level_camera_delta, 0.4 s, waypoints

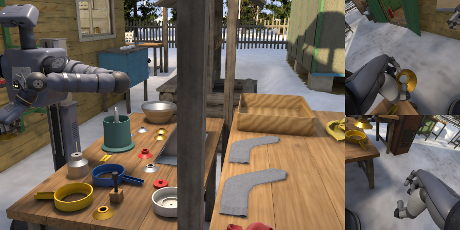R -912 426 1127, 28 96 10, 34 0 -94, 26, tips 16 18 106, 17 76 107, 6 43 74, -10 40 66, -21 40 60. L -603 383 1026, -24 95 19, 62 0 79, 18, tips 17 -23 107, 17 -69 108, 6 -45 63, -10 -43 56, -22 -41 51. Base. Camera 614, 0 29 96, 100 1 0

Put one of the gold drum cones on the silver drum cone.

R501500498500500500501t500500500i500500500m500500500r500500499l500500500 L501500500500500500485t499492496i501509496m500500500r500501500l501500500 B607511628
